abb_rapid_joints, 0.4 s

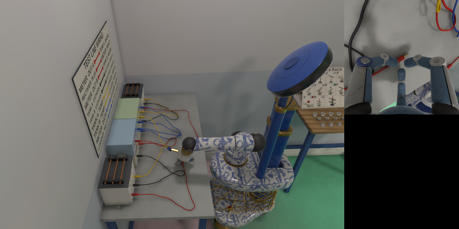R joints -97 48 -95 103 24 76 132, 423 143 27, 13 -40 -91, -70 -68 20, 17, tips 0 -18 131, 13 7 130, -16 9 130. Torso joints 289. Base. Camera 459 1096 1134, 1 -78 -63, -100 1 -3
MoveAbsJ [-97.3,47.6,-95.1,102.9,24.1,75.6,131.8], vmax, fine, tool0;
g_MoveTo 17.4;
Set_thumb [0.0,-17.5,130.9];
Set_index [12.8,7.3,130.0];
Set_middle [-15.5,8.7,130.4];
Set_torso [289.0];
Set_base [0.0,0.0,0.0];

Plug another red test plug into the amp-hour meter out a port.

MoveAbsJ [-99.6,52.2,-95.2,97.8,21.9,80.6,136.2], vmax, fine, tool0;
g_MoveTo 23.1;
Set_thumb [0.0,-19.5,132.3];
Set_index [16.3,9.6,132.6];
Set_middle [-16.6,9.5,132.5];
Set_base [0.2,0.0,0.0];
